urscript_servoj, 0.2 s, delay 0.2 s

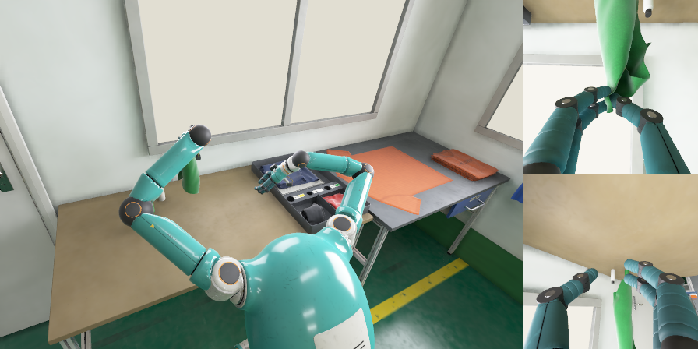R joints 125 89 -60 128 98 -63 -67, 493 -107 992, 46 49 -74, -78 62 -8, 37, tips 0 -27 145, 12 27 147, -12 27 147. L joints 145 71 -61 99 -110 86 143, 631 162 1207, 88 -8 -48, 10 100 0, 0, tips 0 5 146, 12 -8 146, -12 -7 147. Torso joints 301. Base. Camera -370 435 1727, 70 -45 -55, -49 -87 8
servoj([2.1895, 1.5453, -1.0545, 2.2410, 1.7093, -1.0951, -1.1766]) # right
rq_move(180) # right
set_thumb([0.000, -0.027, 0.145]) # right
set_index([0.012, 0.027, 0.147]) # right
set_middle([-0.012, 0.027, 0.147]) # right
servoj([2.5324, 1.2444, -1.0699, 1.7208, -1.9258, 1.4969, 2.5025]) # left
rq_move(255) # left
set_thumb([0.000, 0.005, 0.146]) # left
set_index([0.012, -0.008, 0.146]) # left
set_middle([-0.012, -0.007, 0.147]) # left
set_torso([0.301])
set_base([0.000, 0.000, 0.0000])

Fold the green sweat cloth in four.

servoj([2.1558, 1.5288, -1.0676, 2.3310, 1.4173, -0.9758, -0.8206]) # right
rq_move(186) # right
set_thumb([0.000, -0.025, 0.145]) # right
set_index([0.012, 0.024, 0.146]) # right
set_middle([-0.012, 0.025, 0.146]) # right
servoj([2.5355, 1.1581, -1.0803, 1.6748, -1.9610, 1.4846, 2.5157]) # left
set_thumb([0.000, -0.021, 0.131]) # left
set_index([0.012, 0.009, 0.138]) # left
set_middle([-0.012, 0.014, 0.137]) # left
set_base([0.000, 0.000, -0.0001])
